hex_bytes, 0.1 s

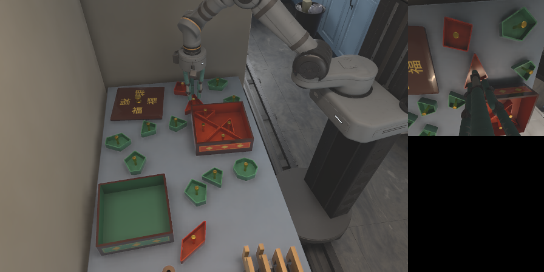R -42 790 981, 0 100 0, 70 0 72, 29. Base. Camera 856, 0 73 69, 100 0 0

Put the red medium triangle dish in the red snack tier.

802800830800800800C6C800800800
